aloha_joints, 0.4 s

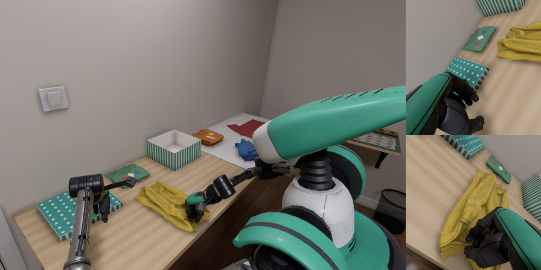R joints 72 28 -76 126 27 -101 80, 441 7 16, 1 0 -100, 100 3 1, 5, tips 15 35 124, 21 55 126, 4 55 125, -13 51 122, -28 56 109. L joints 95 64 -73 97 86 -61 2, 608 258 118, 1 -1 -100, -86 51 -1, 26, tips 15 -26 124, 21 -67 125, 4 -68 125, -13 -67 122, -28 -70 109. Torso joints 153. Base. Camera 52 498 648, 55 -73 -41, -79 -61 5
[1.652, 1.117, -1.275, 1.689, 1.497, -1.065, 0.029, 0.28, 0.015, -0.026, 0.124, 0.021, -0.067, 0.125, 0.004, -0.068, 0.125, -0.013, -0.067, 0.122, -0.028, -0.070, 0.109, 1.252, 0.486, -1.321, 2.191, 0.470, -1.759, 1.401, 0.05, 0.015, 0.035, 0.124, 0.021, 0.055, 0.126, 0.004, 0.055, 0.125, -0.013, 0.051, 0.122, -0.028, 0.056, 0.109, 0.153, 0.000, 0.000, 0.000]

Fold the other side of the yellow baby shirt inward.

[1.652, 1.116, -1.275, 1.687, 1.498, -1.066, 0.029, 0.28, 0.015, -0.026, 0.124, 0.021, -0.068, 0.125, 0.004, -0.068, 0.125, -0.013, -0.068, 0.122, -0.028, -0.070, 0.109, 1.250, 0.486, -1.322, 2.182, 0.472, -1.752, 1.398, 0.00, 0.015, 0.044, 0.125, 0.021, 0.047, 0.125, 0.004, 0.047, 0.125, -0.013, 0.048, 0.121, -0.028, 0.050, 0.109, 0.153, 0.000, 0.000, 0.000]
